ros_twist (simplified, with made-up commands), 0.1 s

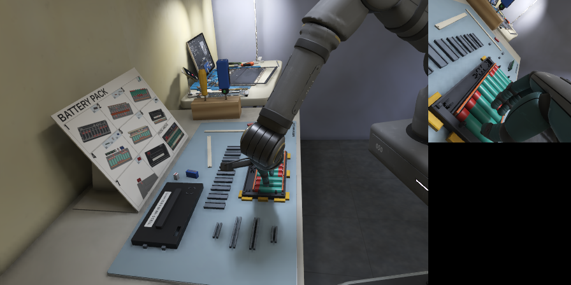R 441 -44 58, -7 -18 -98, -27 -94 20, 22, tips 13 22 104, 17 57 105, 4 57 105. Base. Camera 554 582 481, 0 -89 -45, -99 6 -12

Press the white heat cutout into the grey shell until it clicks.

twist: {linear: {x: 0.000, y: 0.000, z: 0.000}, angular: {x: 0.00, y: 0.00, z: 0.00}}
gripper: {position: 0.022}
thumb: {thumb_x: 0.000, thumb_y: 0.000, thumb_z: 0.000}
index: {index_x: 0.000, index_y: 0.000, index_z: 0.000}
middle: {middle_x: 0.000, middle_y: 0.000, middle_z: 0.000}
cmd_vel: {linear: {x: 0.000, y: 0.000}, angular: {z: 0.00}}
